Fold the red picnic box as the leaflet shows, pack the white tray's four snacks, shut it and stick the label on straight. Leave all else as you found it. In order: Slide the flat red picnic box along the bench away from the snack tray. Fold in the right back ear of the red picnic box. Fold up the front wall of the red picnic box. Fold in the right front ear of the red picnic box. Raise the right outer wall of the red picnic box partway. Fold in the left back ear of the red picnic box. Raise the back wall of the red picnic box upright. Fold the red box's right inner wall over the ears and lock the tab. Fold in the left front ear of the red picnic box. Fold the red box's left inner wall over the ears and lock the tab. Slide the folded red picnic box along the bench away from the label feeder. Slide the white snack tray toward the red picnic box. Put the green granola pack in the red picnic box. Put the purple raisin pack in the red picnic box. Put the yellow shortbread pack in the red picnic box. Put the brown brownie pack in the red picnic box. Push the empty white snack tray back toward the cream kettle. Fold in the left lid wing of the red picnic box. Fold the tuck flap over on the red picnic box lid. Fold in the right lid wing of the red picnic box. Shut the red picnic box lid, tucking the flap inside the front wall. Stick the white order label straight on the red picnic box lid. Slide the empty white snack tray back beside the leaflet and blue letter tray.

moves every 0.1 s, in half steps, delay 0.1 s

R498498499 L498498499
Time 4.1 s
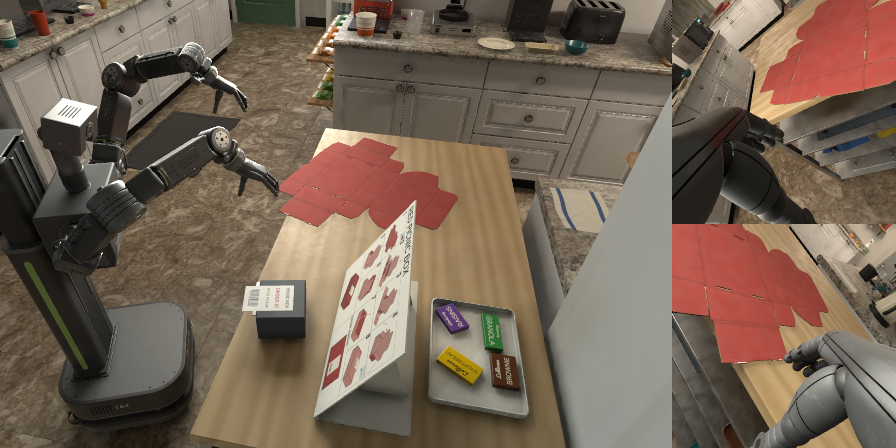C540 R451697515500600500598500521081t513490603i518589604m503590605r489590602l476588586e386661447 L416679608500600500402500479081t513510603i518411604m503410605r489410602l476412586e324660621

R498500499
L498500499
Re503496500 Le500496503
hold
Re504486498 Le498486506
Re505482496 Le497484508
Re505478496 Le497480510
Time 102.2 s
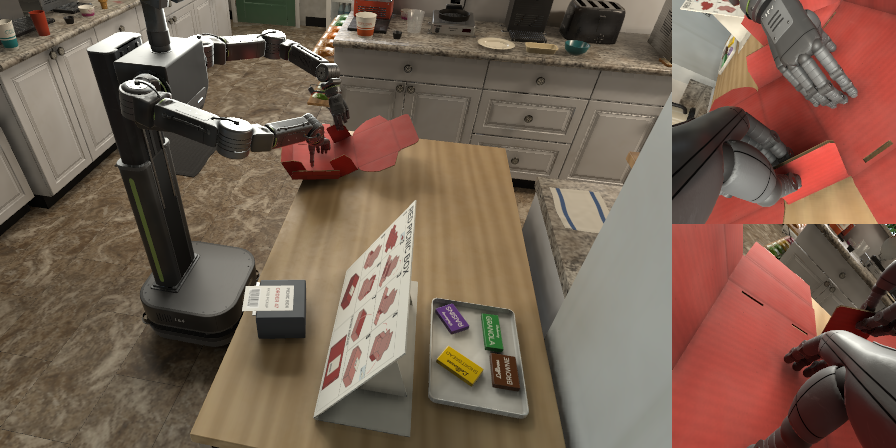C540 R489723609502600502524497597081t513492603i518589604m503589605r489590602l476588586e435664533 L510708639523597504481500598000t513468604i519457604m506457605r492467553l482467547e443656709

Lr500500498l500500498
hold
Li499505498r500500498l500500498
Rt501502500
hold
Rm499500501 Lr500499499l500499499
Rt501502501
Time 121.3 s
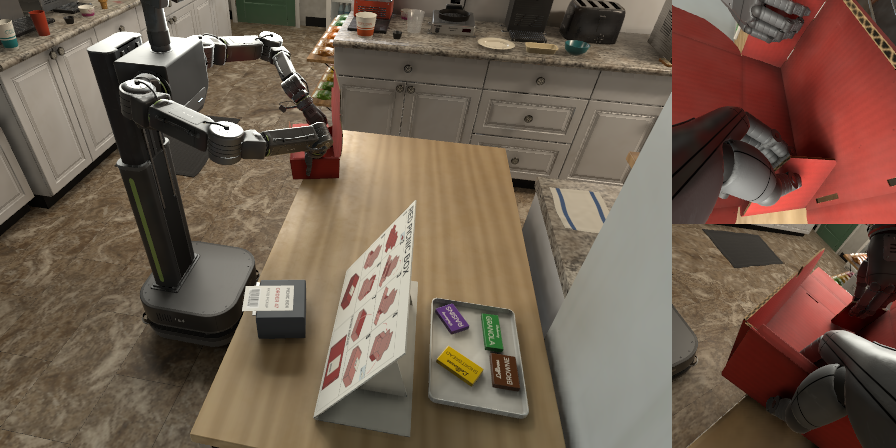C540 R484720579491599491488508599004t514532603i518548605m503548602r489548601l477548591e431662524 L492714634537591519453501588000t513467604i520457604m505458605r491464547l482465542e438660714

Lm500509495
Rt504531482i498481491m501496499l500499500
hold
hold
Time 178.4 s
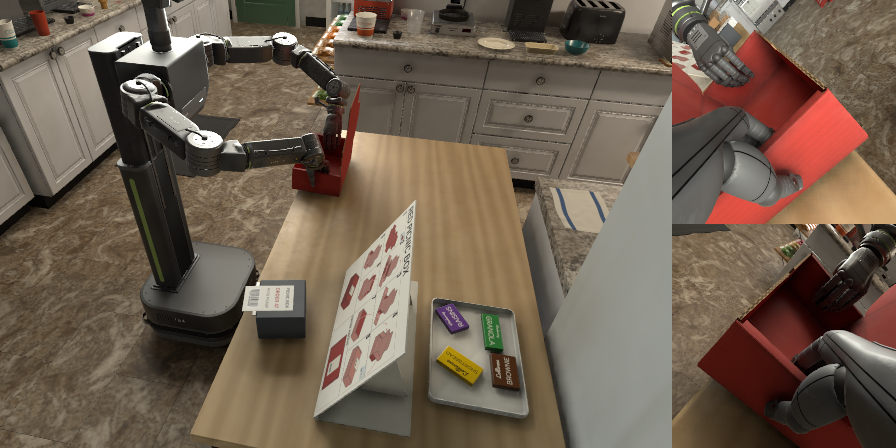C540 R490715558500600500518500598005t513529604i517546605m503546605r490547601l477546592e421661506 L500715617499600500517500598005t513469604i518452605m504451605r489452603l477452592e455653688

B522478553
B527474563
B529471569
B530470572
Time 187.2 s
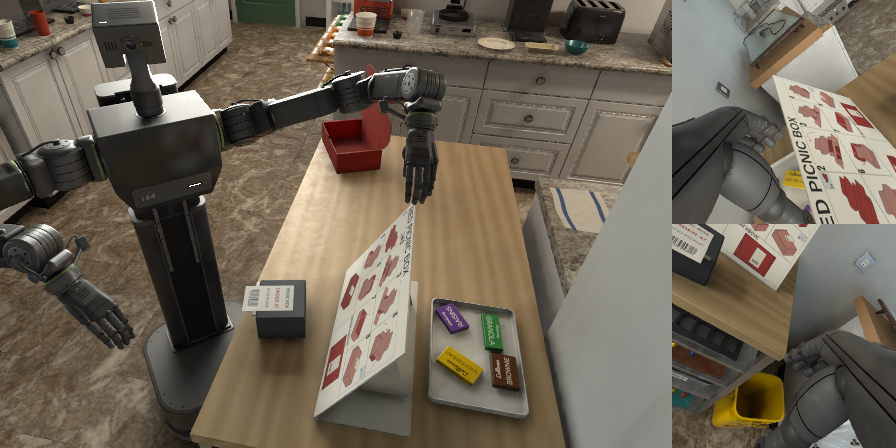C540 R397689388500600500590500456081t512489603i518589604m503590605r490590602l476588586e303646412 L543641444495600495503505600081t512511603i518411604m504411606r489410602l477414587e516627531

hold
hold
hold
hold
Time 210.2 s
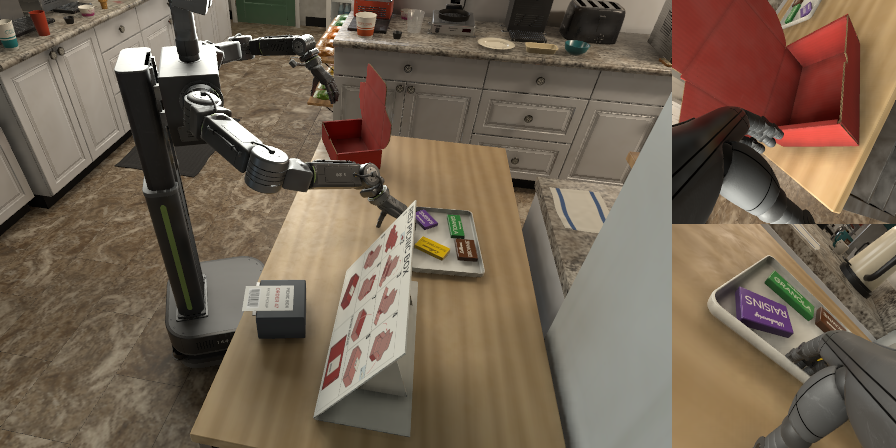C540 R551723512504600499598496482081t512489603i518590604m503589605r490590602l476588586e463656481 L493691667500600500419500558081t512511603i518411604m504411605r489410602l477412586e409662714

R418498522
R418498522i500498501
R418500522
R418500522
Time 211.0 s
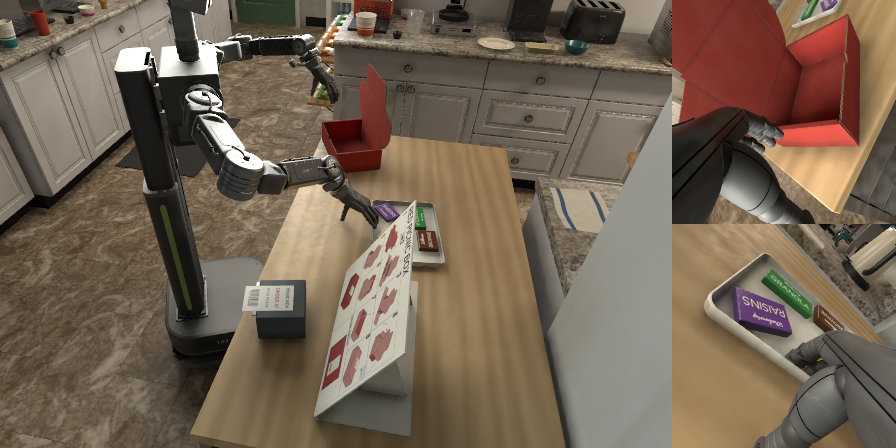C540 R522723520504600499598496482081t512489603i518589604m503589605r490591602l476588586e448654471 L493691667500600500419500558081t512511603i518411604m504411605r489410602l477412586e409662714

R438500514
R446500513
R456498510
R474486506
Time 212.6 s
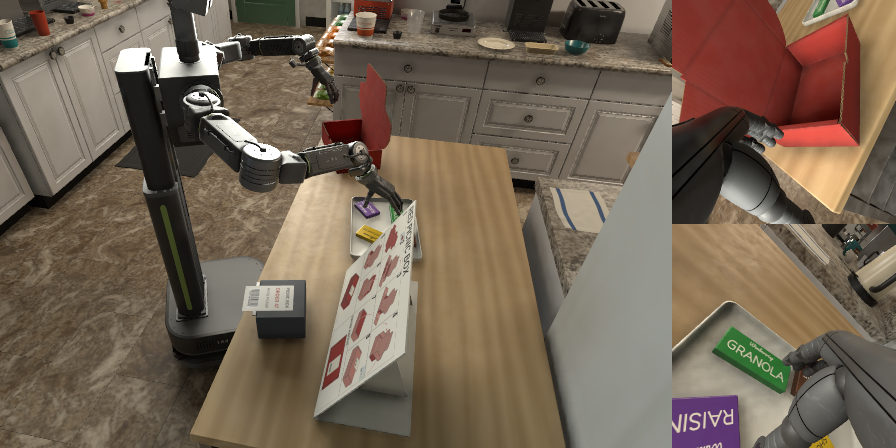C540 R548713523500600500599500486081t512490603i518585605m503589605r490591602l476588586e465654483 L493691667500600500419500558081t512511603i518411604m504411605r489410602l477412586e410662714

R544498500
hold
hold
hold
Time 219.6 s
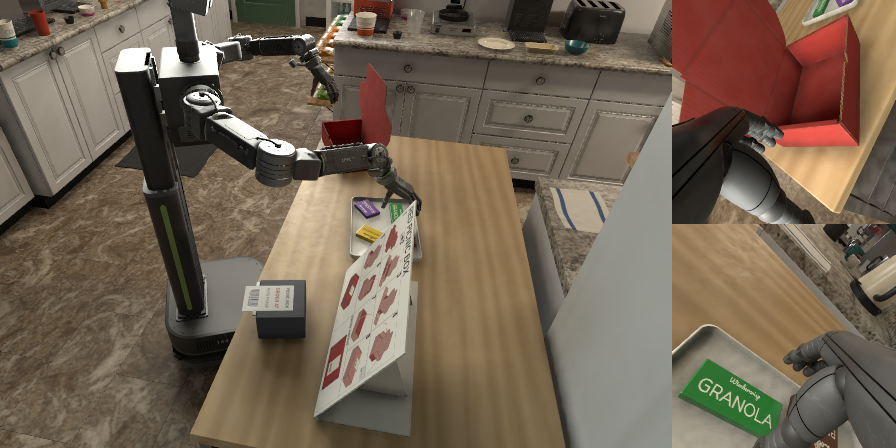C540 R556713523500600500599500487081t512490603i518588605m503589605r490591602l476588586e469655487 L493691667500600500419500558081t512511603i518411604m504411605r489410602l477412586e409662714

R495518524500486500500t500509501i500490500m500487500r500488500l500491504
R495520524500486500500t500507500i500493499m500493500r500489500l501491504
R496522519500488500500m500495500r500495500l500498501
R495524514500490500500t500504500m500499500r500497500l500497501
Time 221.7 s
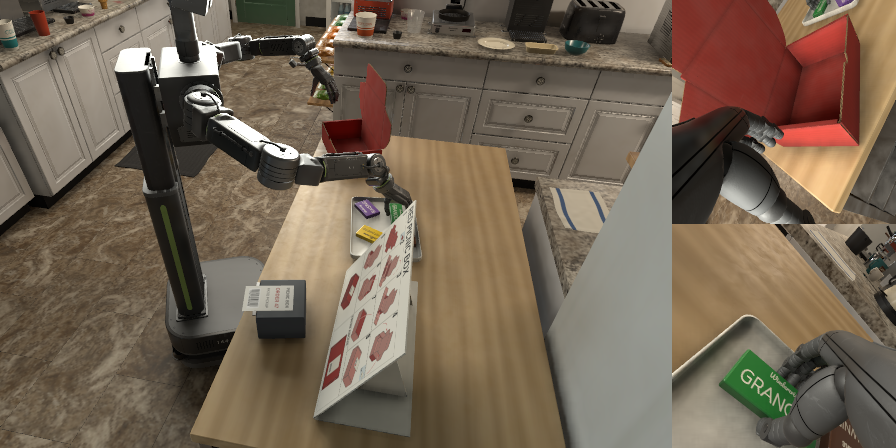C540 R555723528500600500600500499038t512513605i517565605m503563605r490563602l477561592e470658489 L493691667500600500419500558081t512511603i518411604m504411605r489410602l477412586e409662714

Ri500495500r500501500l500495500
Ri500494500l500495500
Rt500501500i500499500m500499500r500499500l500498500
Rt500507499i500497499r500499500l500503500
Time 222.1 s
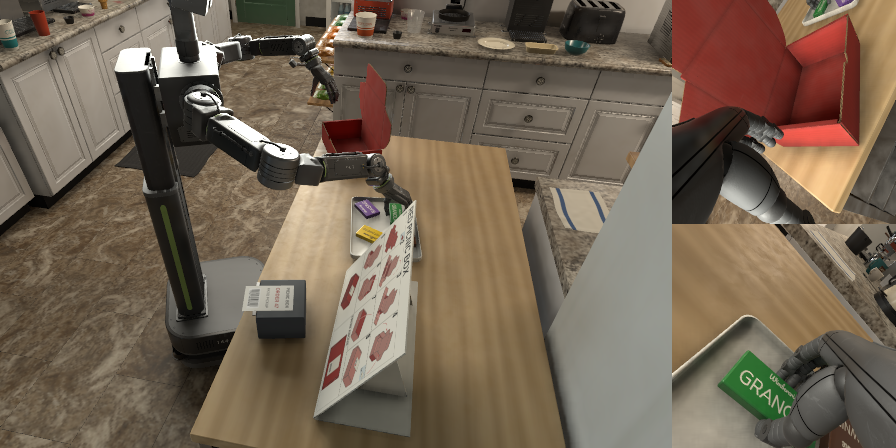C540 R555723528500600500600500499040t513511605i517562606m503564605r490563602l477555592e470658489 L493691667500600500419500558081t512511603i518411604m504411605r489410602l477412586e409662714

Rt501512499i500495499m500497500r500498499l500504500
Rt501514498i500493498m500497499r500498499
hold
Rt500513498i500491498m500496499l500499500
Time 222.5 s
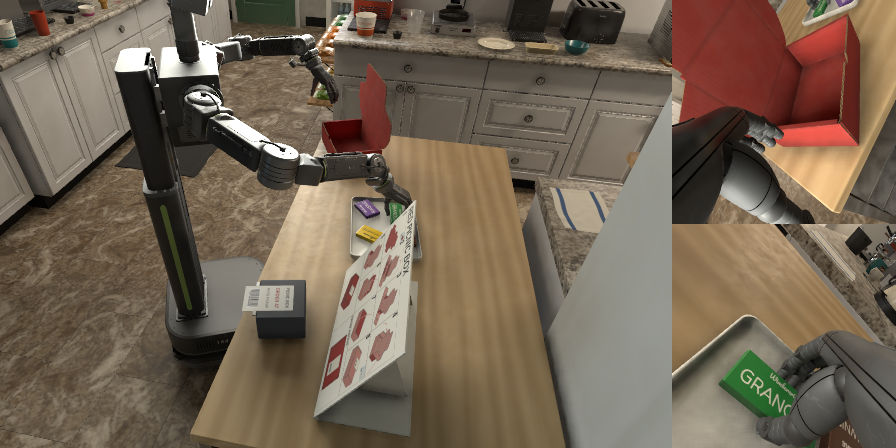C540 R555723528500600500600500499036t513514604i517562605m503563605r490562602l477558592e470658489 L493691667500600500419500558081t512511603i518411604m504411605r489410602l477412586e409662714

Ri500491499
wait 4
R498492499
R498474499
R496448509500498500500e498478496
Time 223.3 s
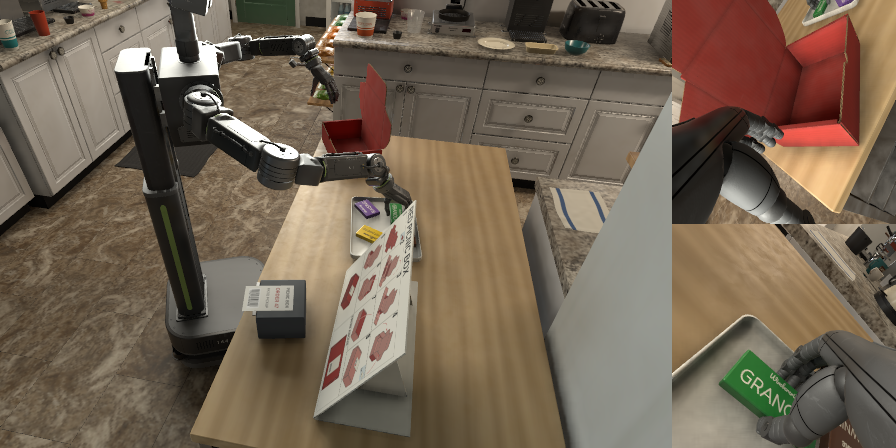C540 R555722528500600500600500499035t513514604i518561606m503562605r490562602l477557592e470658489 L493691667500600500419500558081t512511603i518411604m504411605r489410602l477412586e409662714

R488420523499494502500e501468496
R476414550499488504500e503464500
R461426581500482507500
R451442605500480507500
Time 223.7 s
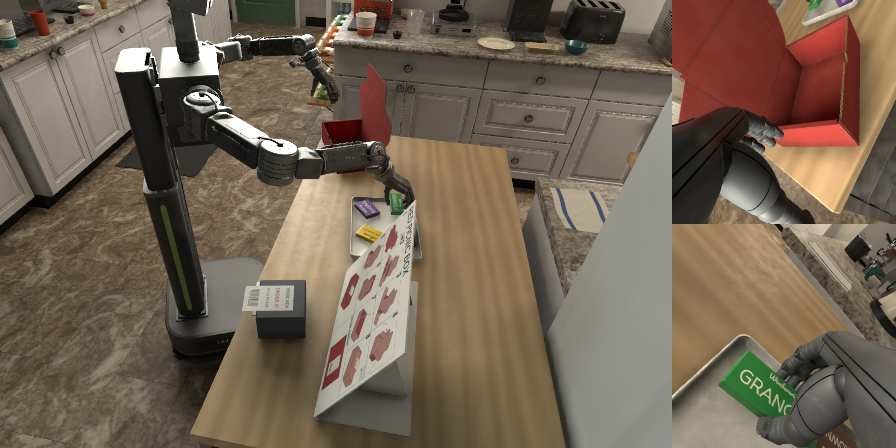C540 R554712531499600500600501502035t513514604i518561606m503562605r490562602l477557592e470654488 L493691667500600500419500558081t512511603i518411604m504411605r489410602l477412586e409662714

R442452618501484506500
R436458622499488504500
R432460621499492504500
R428462620499492504500e534484545
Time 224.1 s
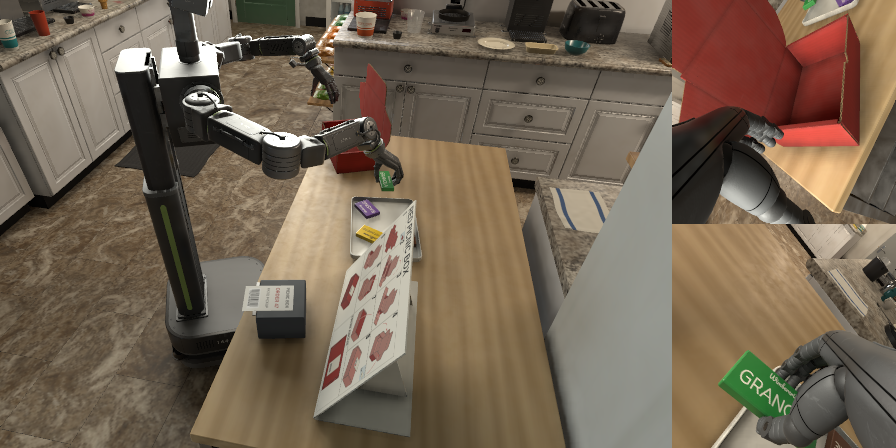C540 R544703552496600499599504512035t513514604i518561606m503562605r490562602l477557592e474651492 L493691667500600500419500558081t512511603i518411604m504411605r489410602l477412586e410662714

R428464620499490504500e535482550
R429468622500488503500e537470559
R432474624502488504500e540454571
R440482627502490504500e543440591
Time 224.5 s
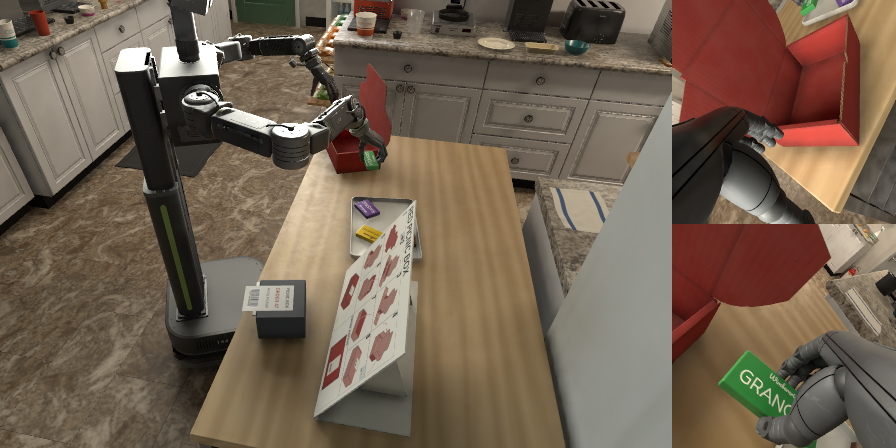C540 R533698570494600498598506517035t513514604i518561606m503562605r490562602l477557592e478648499 L493691667500600500419500558081t512511603i518411604m504411605r489410602l477412586e409662714

R448488630e543440605
R454494632499496502500e538438619
R457498634e531452624
R459500635500496500500e523456632
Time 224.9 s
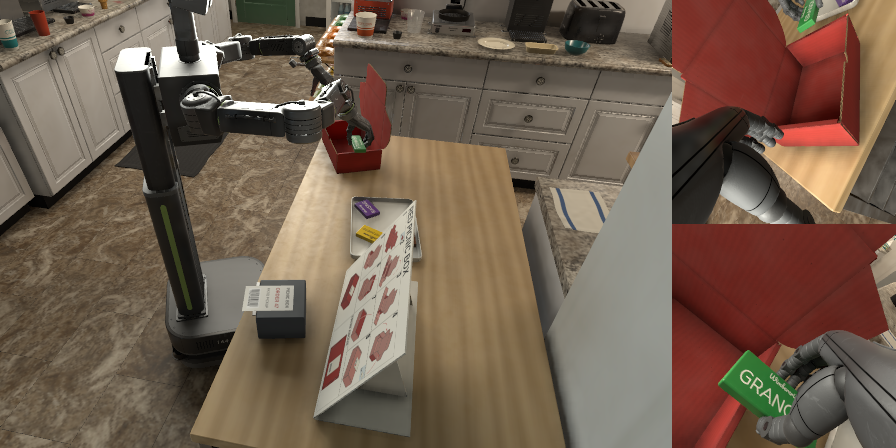C540 R523696595492600498597508521035t513514604i518561606m503562605r490562602l477557592e486636520 L493691667500600500419500558081t512511603i518411604m504411605r489410602l477412586e409662714

R459502635e515472632
R460504634502498501500e508488632
R458508633502498501500e504516627
R457530614
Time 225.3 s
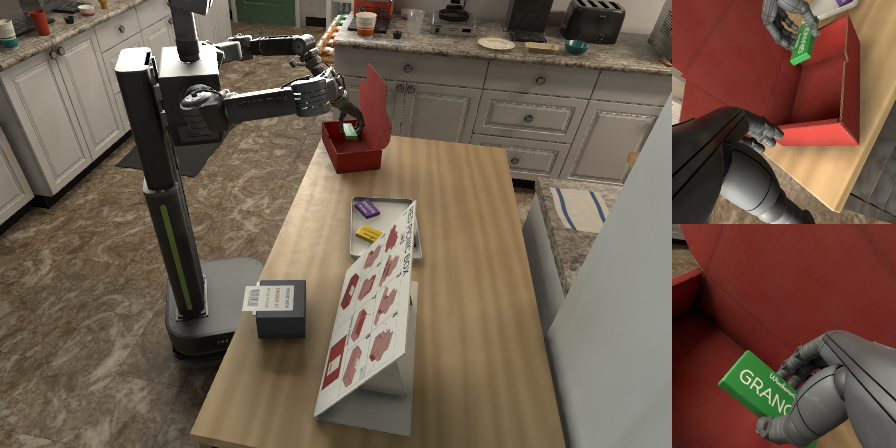C540 R518696615492600498597508522035t513514604i518561606m503562605r490562602l477557592e488632537 L493691667500600500419500558081t512511603i518411604m504411605r489410602l477412586e409662714

R457566580
R459600542
R463620513
R471612499e501564518
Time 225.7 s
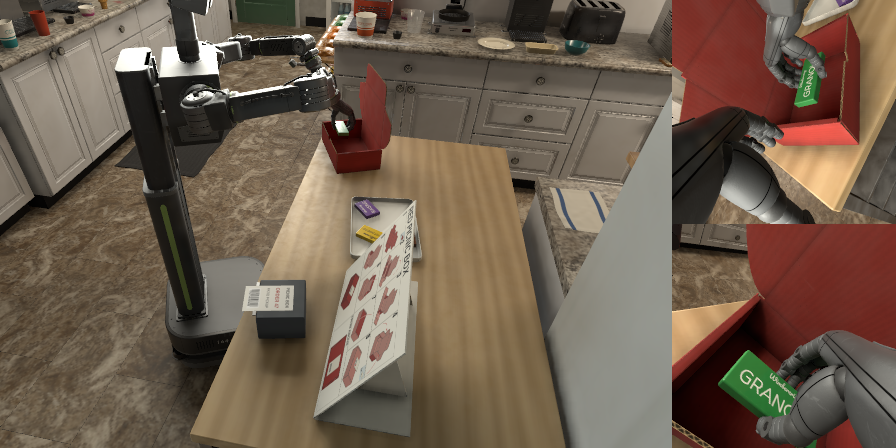C540 R511705631491600498597509523035t513514604i518561606m503562605r490562602l477557592e488639552 L493691668500600500419500558081t512511603i518411604m504411605r489410602l477412586e409662714

R481590496e501550513
R491556496e499530512
R495528496
R498510496
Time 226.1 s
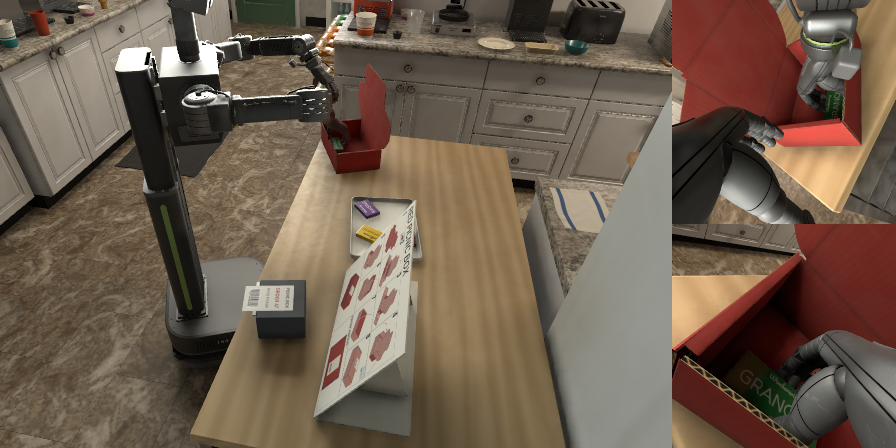C540 R507721631491600498597509523035t513514604i518561606m503562605r490562602l477557592e488648555 L493691667500600500419500558081t512511603i518411604m504411605r489410602l477412586e409662714

hold
hold
hold
Rt501510499i500494499m500498500r500499500
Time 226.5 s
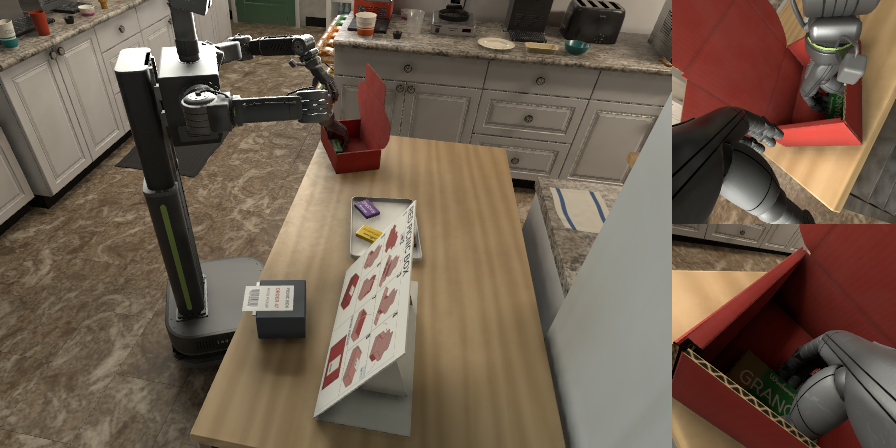C540 R507722631492600499597508523035t513514604i518561605m503562605r490561602l477557592e488649555 L493691667500600500419500558081t512511603i518411604m504411605r489410602l477412586e409662714

Rt500503500i500498500m500499500
Rt500499500i500501500m500501500r500501500l500501500
Ri500502500m500502500r500502500l500502500
Rt500499500i500503500m500503500r500503500l500503500
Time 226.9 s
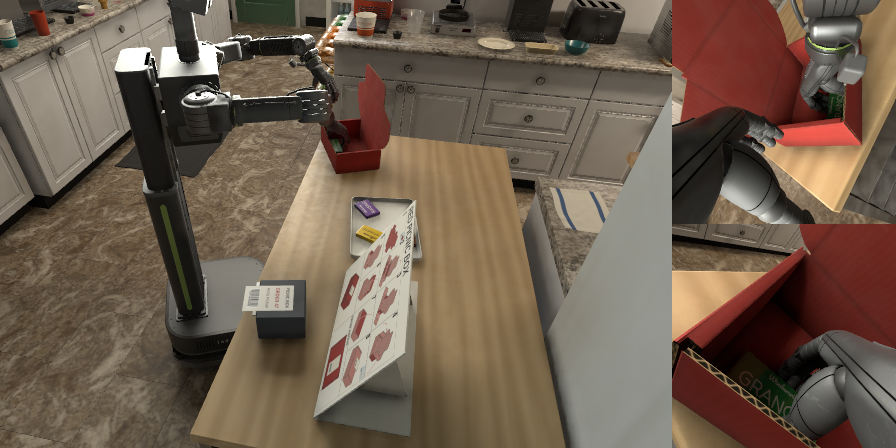C540 R507723631492600499597508523038t512512605i518561605m503562605r490562602l477558592e488649555 L493691667500600500419500558081t512511603i518411604m504411605r489410602l477412586e409662714

Rt500499500i500504500m500503500r500503500l500503500
Rt500498499i500505500m500504500r500503500l500503500
Rt500498499i500506500m500504500
Rt501497500i500506501m500504501
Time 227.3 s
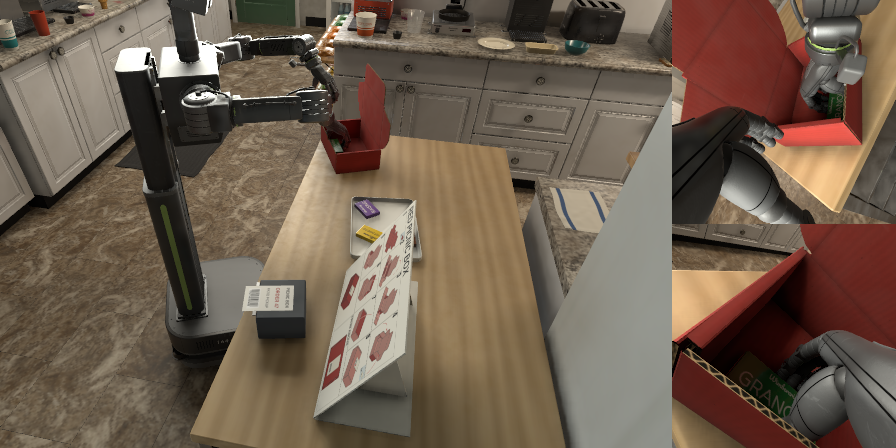C540 R507723631492600498597508523041t512511604i518562605m503565604r490566602l477562592e488649555 L493691667500600500419500558081t512511603i518411604m504411605r489410602l477412586e409662714

Ri500507501m500504501
hold
Rt500497500i500507501
R500494497t500496499
R508458499
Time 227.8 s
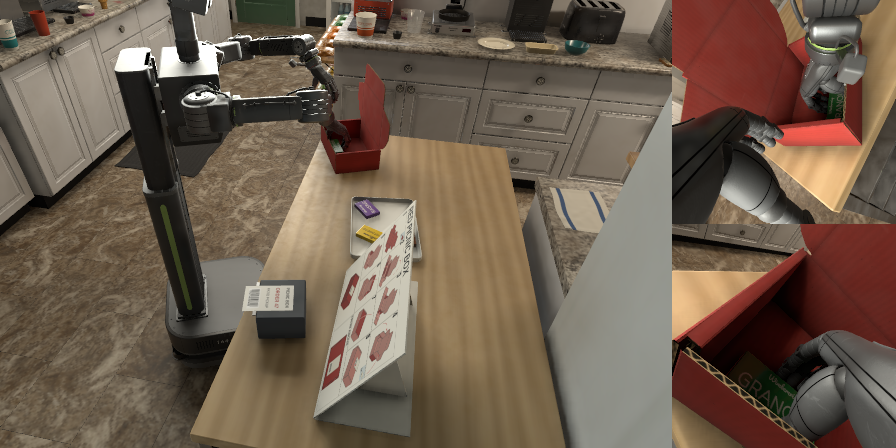C540 R507722631492600498597508523043t513511605i518564605m503567605r490566602l477562592e488649555 L493691667500600500419500558081t512511603i518411604m504411605r489410602l477412586e409662714

R517416500i500506500m500501500
R524380500t500499500i500501499m500499499r500501500l500502500e498436489
R526370494500496500500t500503501i500498500m500498500l500506500e497430480
R531390463500490497500t500504501i500497500m500499500r500501500l500506500e499440450
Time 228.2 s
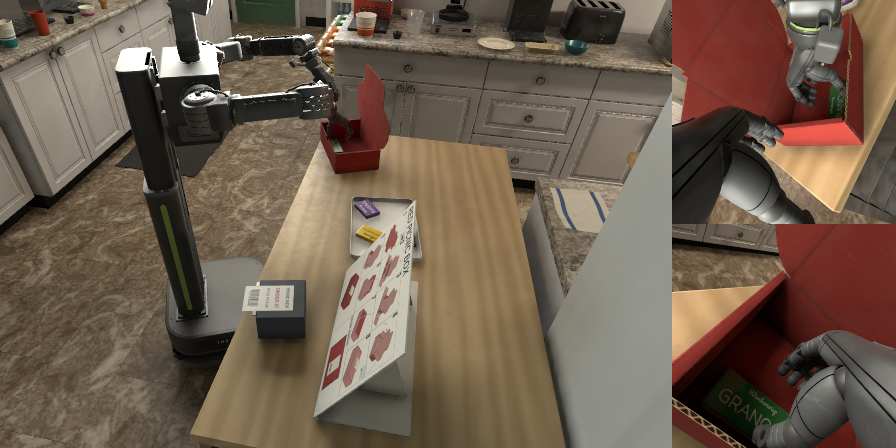C540 R510709632492600498597508523050t513507604i518570605m503568605r490566602l477563592e488640553 L493691667500600500419500558081t512511603i518411604m504411605r489410602l477412586e409662714

R538420427501482496500l500505500e503460411
R540454393503476492500e502478378
R542478375505474494500i500499500e495490363
R537492367502476494500e487500362
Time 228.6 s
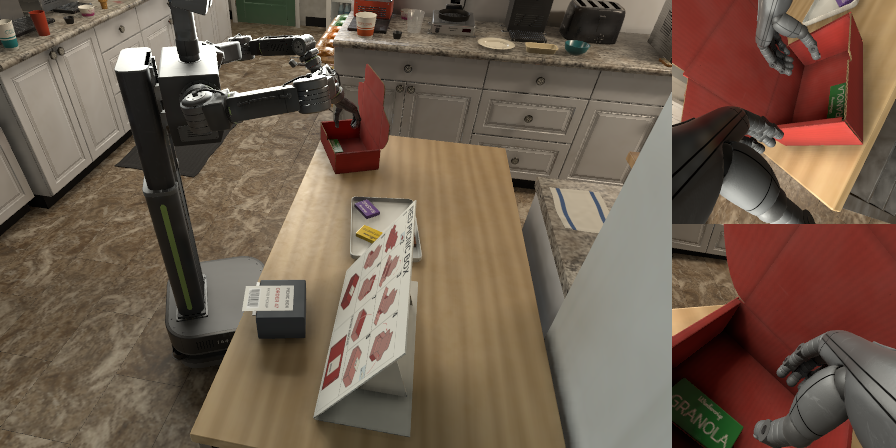C540 R517696620495600499594505533044t513511605i518568606m503567605r490567602l477569592e488634535 L493691667500600500419500558081t512511603i518411604m504411605r489410602l477412586e409662714

R534498364501482496500e477504368
R533500366e470508377
R531502365501494498500e463508384
R530506366500496500500
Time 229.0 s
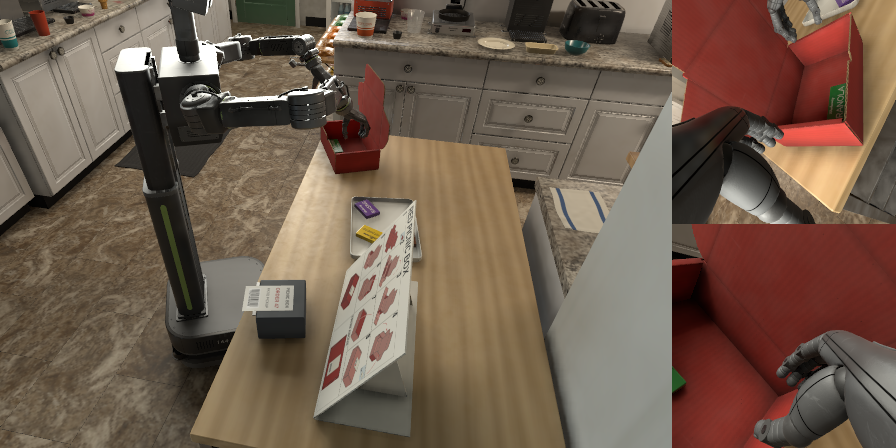C540 R523696598498600499591502542044t513511605i518567606m503567605r490567602l477569592e484635513 L493691667500600500419500558081t512511603i518411604m504411605r489410602l477412586e409662714

R529512365500494500500
R527522367501490498500
R525534367501488496500
R519542368501488496500e441526415
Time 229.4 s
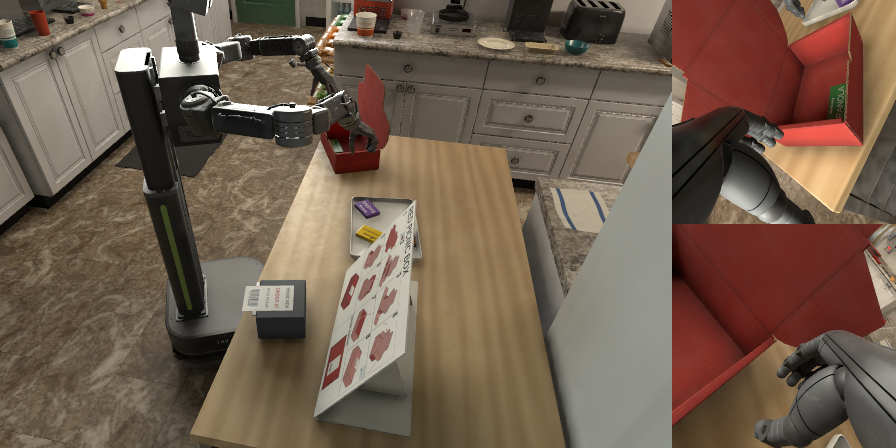C540 R528698578498600500589502546044t513511605i518567606m503567605r490567602l477569592e478638499 L493691667500600500419500558081t512511603i518411604m504411605r489410602l477412586e409662714

R511544369500492497500
R507544371
R502546371500498500500
R502546371
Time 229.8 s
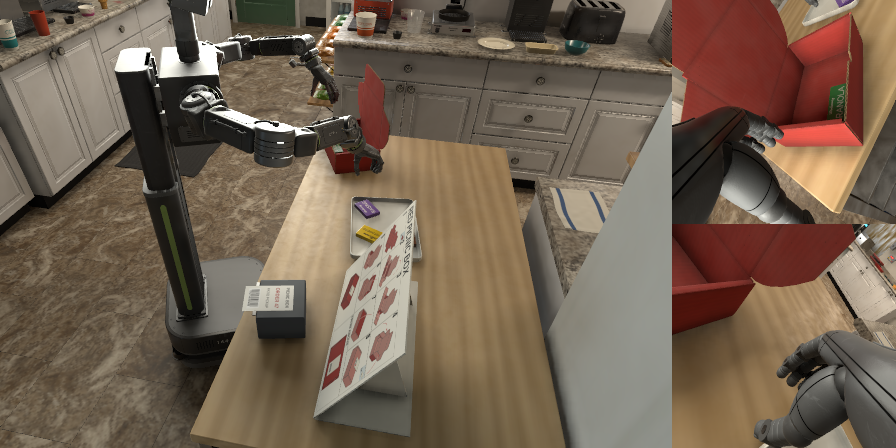C540 R531705556500600500586500551044t513511605i518567606m503567605r490567602l477569592e467642485 L493691667500600500419500558081t512511603i518411604m504411605r489410602l477412586e409662714

R500544377
R500530411
R500516453
hold
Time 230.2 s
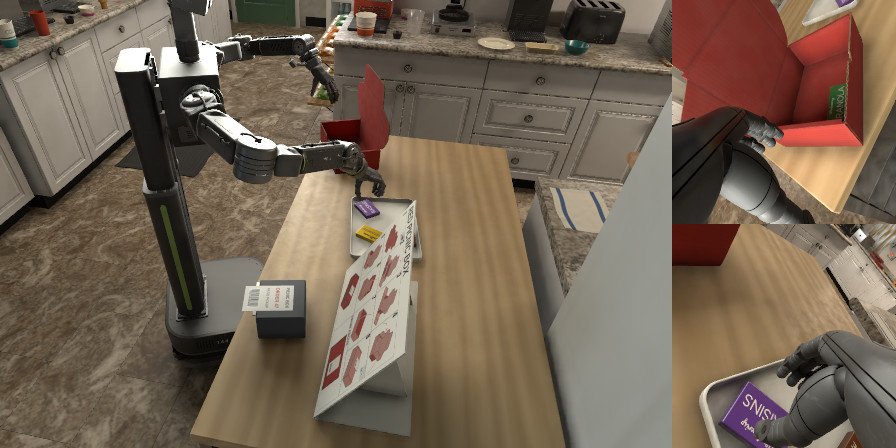C540 R532712536500600501586500551044t513511605i518567606m503567605r490567602l477569592e457647477 L493691667500600500419500558081t512511603i518411604m504411605r489410602l477412586e409662714

hold
R497498500
hold
R497502500t500495500i500506500m500506500r500507500l499506500
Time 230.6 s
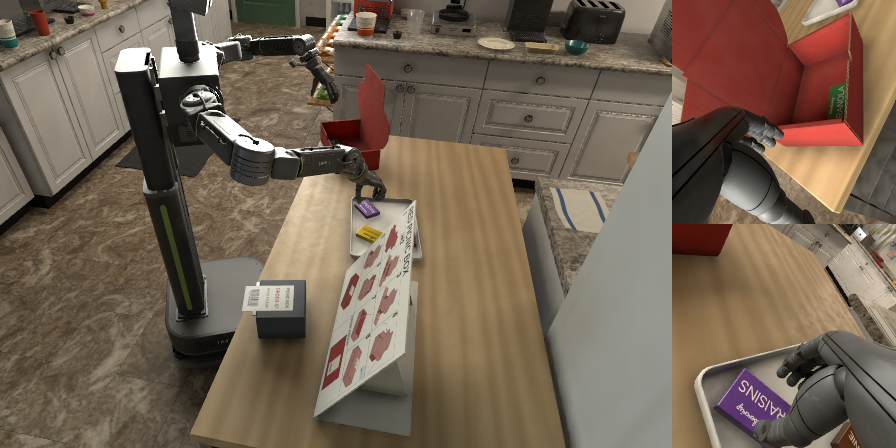C540 R532713534500600500586500551044t513511605i518567606m503567605r490567602l477569592e457647476 L493691667500600500419500558081t512511603i518411604m504411605r489410602l477412586e410662714

R499512502t500489500i500511500m500512500r500512500l500508499
R500520503m500510500l500506499
R502524501l500505498
R502524501
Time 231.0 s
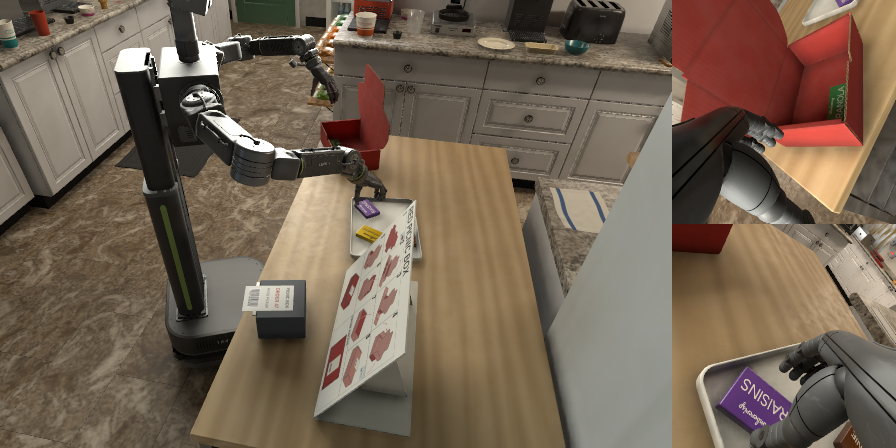C540 R532715534500600500586500551064t513501605i518577606m503578605r490578602l477578591e458648477 L493691667500600500419500558081t512511603i518411604m504411605r489410602l477412586e410662714

R500524500
R499522502
R497520500
R497520500
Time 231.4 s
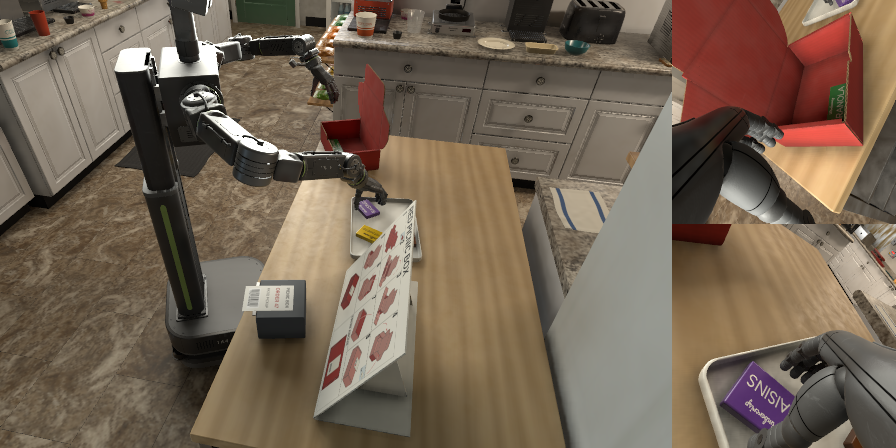C540 R532720535500600500586500551066t513500605i518578606m503578605r490579602l477578591e459649478 L493691667500600500419500558081t512511603i518411604m504411605r489410602l477412586e410662714

R498518499e511500505
R499514502e510498507
R497508500e506498505
Re503500502
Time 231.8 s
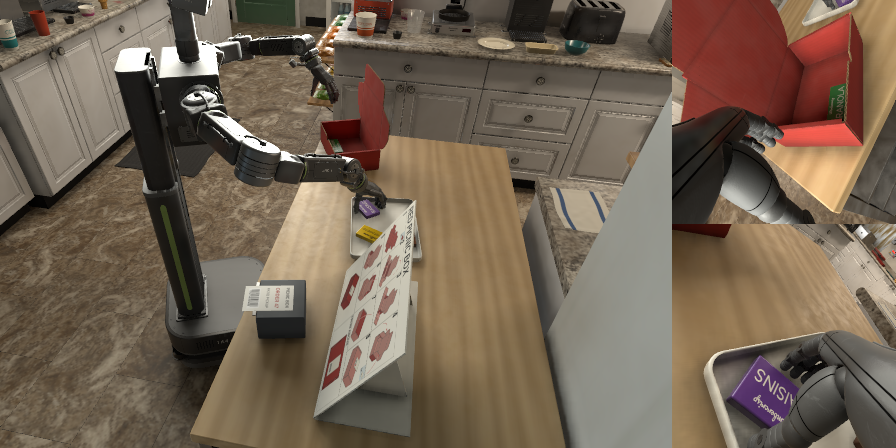C540 R532722535500600500586500551066t513500605i518578606m503578605r490579602l477578591e459649478 L493691667500600500419500558081t512511603i518411604m504411605r489410602l477412586e409662714

hold
hold
Rt500502500i500499500m500497501r500497500l499497501
Rt500504500i500496500m500495501r500494500l499495501
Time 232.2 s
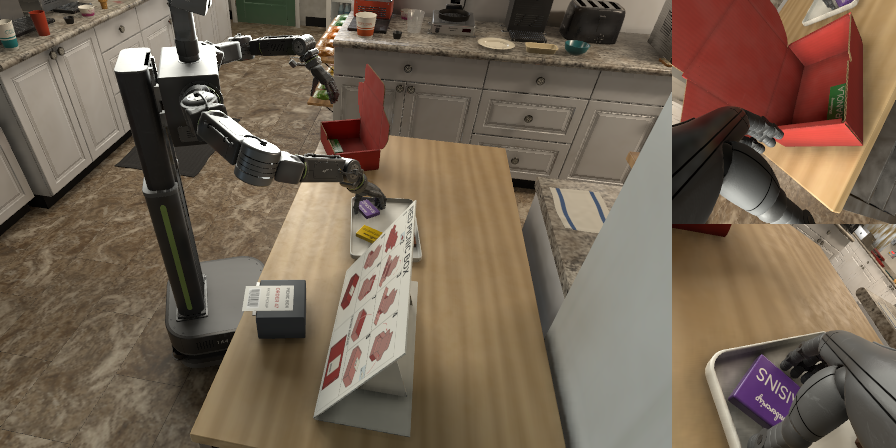C540 R532723535500600500586500551066t513500605i518578606m503579605r490578602l477576591e460649478 L493691667500600500419500558081t512511603i518411604m504411605r489410602l477412586e410662714

Rl500495501
Rt500504500i500496500m500495500r500495500l500498499
Rt500504500i500496500m500495500r500495500
Rt500504500i500496500m500495500r500495500
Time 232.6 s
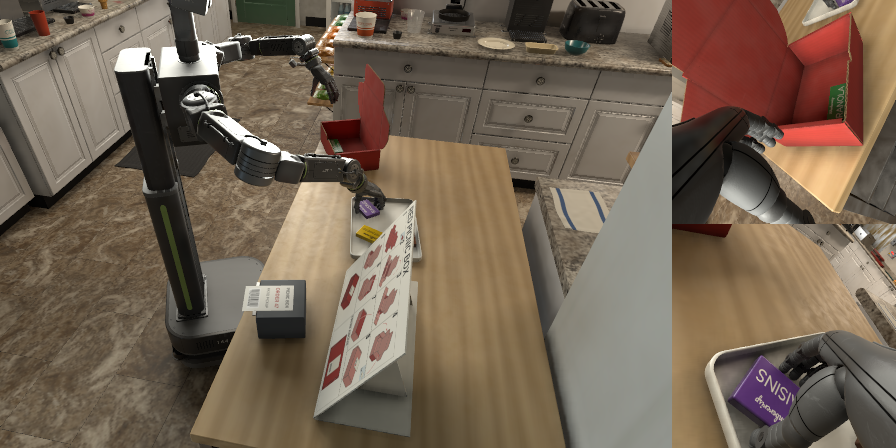C540 R532723535500600500586500551058t513504605i518573606m503576605r490572602l478570593e460649478 L493691667500600500419500558081t512511603i518411604m504411605r489410602l477412586e410662714

Rt500504500i500496500m500495500r500495500l499497500
Rt500504500i500496500m500495500r500495500l500494500
Rt500504500i500496500m500495500r500495500
Rt499499500i500496500m500495500r500501500l500496500
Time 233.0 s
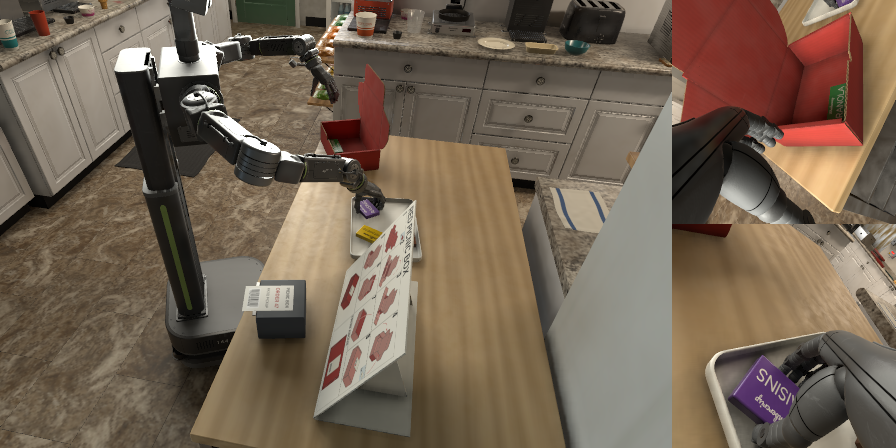C540 R532723535500600500586500551050t513507605i518569606m503571605r490567602l477566592e460649478 L493691667500600500419500558081t512511603i518411604m504411605r489410602l477412586e410662714

Ri500495500m500495500l500495500
Rm500495500r500501500l500495500
Ri500495500m500495500l500495500
Ri500495500m500501500l500495500
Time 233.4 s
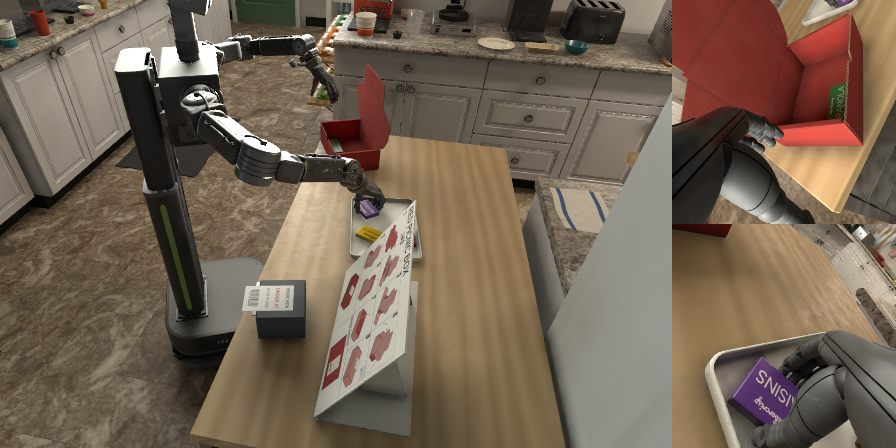C540 R532723535500600501586500551048t512505605i518567606m503566605r490568602l477560592e460649478 L493691667500600500419500558081t512511603i518411604m504411605r489410602l477412586e410662714

Ri500495500l500495500
Ri500499500m501499500l500501500
Rt501506500i500496499m501497500l500505500
Rt501511500i500494499m500496500r500499500
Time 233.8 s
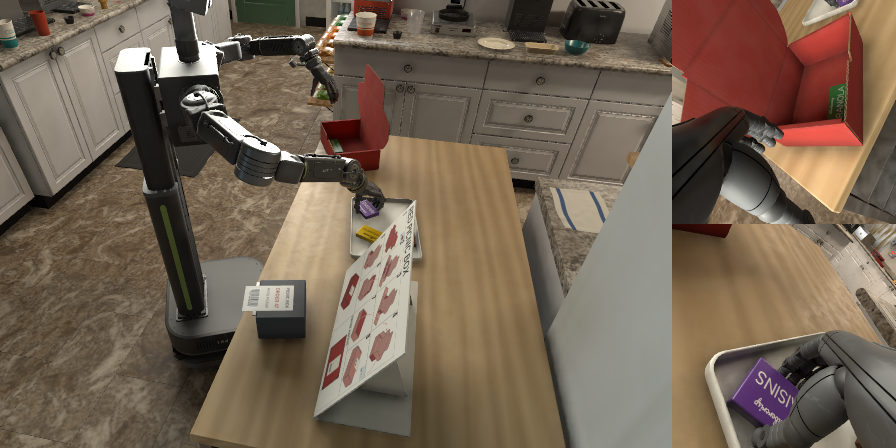C540 R532723535500600501586500551049t512505605i518566606m503566605r490568602l477557592e460649478 L493691667500600500419500558081t512511603i518411604m504411605r489410602l477412586e410662714

Rt501513499i500492499m500496499
R497502498r500498500
Rt501513499i500492499m500495499l500499500
Rt500512499i500491499
Rr500498500
hold
R496498499
R496484499
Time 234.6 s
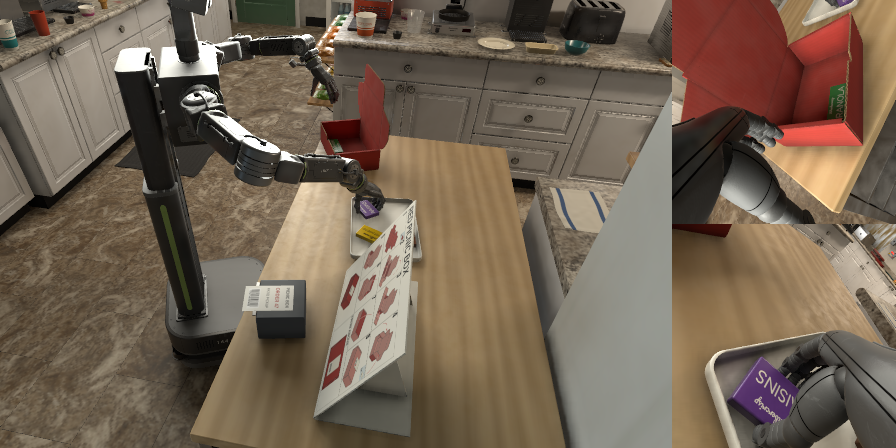C540 R532723535500600501586500551046t513507605i518565605m503565605r490565602l477560592e459649478 L493691667500600500419500558081t512511603i518411604m504411605r489410602l477412586e410662714

R496464502
R495434514500502500500
R491416533500504500500
R485418568499506502500
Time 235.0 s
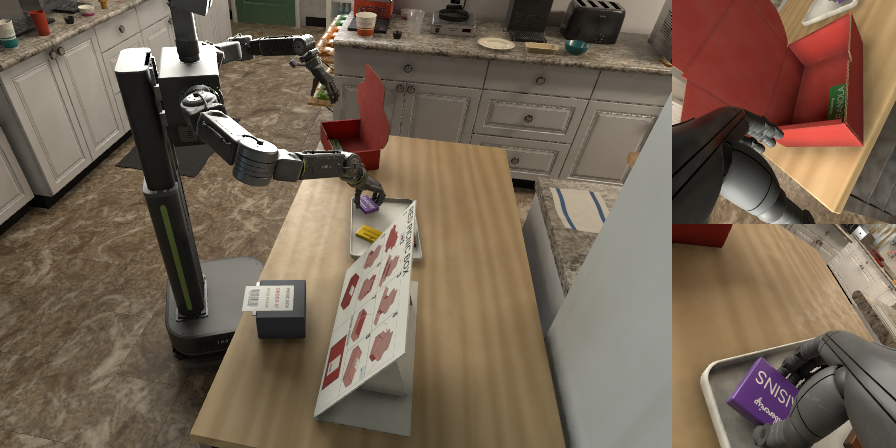C540 R532714536500600500587500550045t513507604i518564606m503565605r490565602l477560592e458647477 L493691667500600500419500558081t512511603i518411604m504411605r489410602l477412586e410662714

R482432600499508502500e543468536
R478446622498510503500
R477450631498510503500
R474450632498510503500
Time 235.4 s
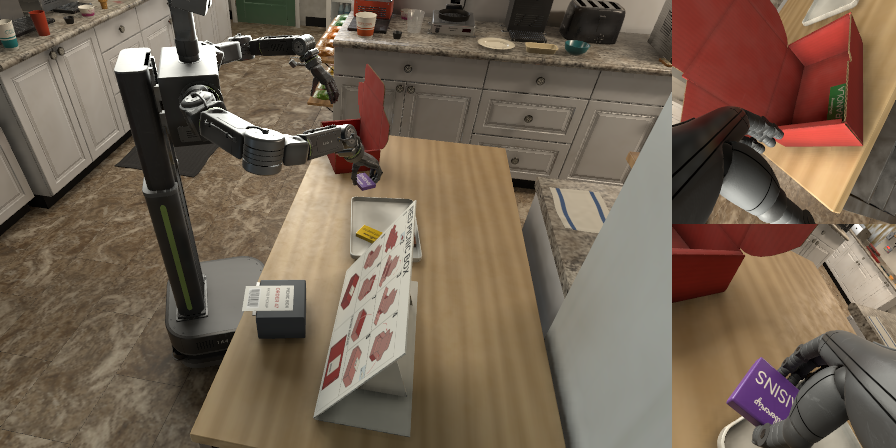C540 R529705552499600499589501546045t513507604i518564606m503565605r490565602l477560592e463644481 L493691667500600500419500558081t512511603i518411604m504411605r489410602l477412586e410662714

R472450630500510503500
R470448629500514503500e564464589
R470450629499516504500e564460603
R471464632499518504500e561462616
